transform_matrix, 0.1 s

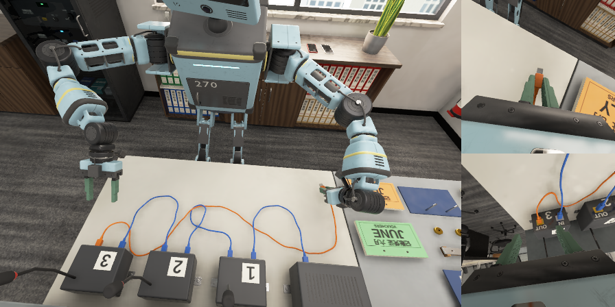R 605 -324 145, 67 1 -74, -1 100 0, 70. L 444 466 51, -62 -19 -76, -30 95 1, 15. Base. Camera 910 99 789, -64 -2 -77, -8 100 3
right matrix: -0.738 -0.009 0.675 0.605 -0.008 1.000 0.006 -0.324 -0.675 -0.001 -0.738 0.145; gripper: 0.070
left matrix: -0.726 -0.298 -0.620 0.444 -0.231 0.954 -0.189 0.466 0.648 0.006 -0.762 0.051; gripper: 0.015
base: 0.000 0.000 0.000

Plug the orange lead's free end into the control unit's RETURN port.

right matrix: -0.738 -0.010 0.675 0.605 -0.008 1.000 0.006 -0.324 -0.675 -0.001 -0.738 0.145
left matrix: -0.678 -0.452 -0.580 0.456 -0.348 0.892 -0.288 0.466 0.648 0.007 -0.762 0.063; gripper: 0.000
